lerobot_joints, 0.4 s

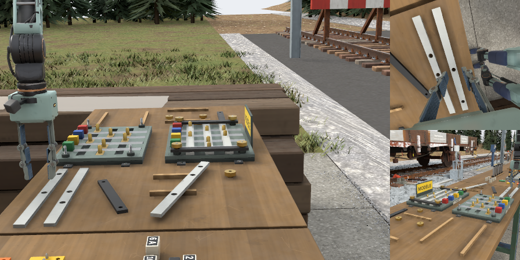R joints -3 38 -41 132 55 29 9, 321 -197 66, 0 -1 -100, -100 3 0, 42. Torso joints 438. Base. Camera 667 -1386 439, 2 97 -24, 100 -2 -2
{"j1.pos": -2.5, "j2.pos": 37.5, "j3.pos": -40.8, "j4.pos": 132.0, "j5.pos": 54.5, "j6.pos": 28.8, "j7.pos": 8.8, "grip.pos": 30, "t1.pos": 438.0, "forward.pos": 0.0, "left.pos": 0.0, "turn_left.pos": 0.0}

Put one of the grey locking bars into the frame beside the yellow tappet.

{"j1.pos": -2.3, "j2.pos": 37.8, "j3.pos": -40.4, "j4.pos": 131.9, "j5.pos": 55.0, "j6.pos": 28.3, "j7.pos": 8.6, "grip.pos": 30, "t1.pos": 438.0, "forward.pos": 0.0, "left.pos": 0.1, "turn_left.pos": 0.0}
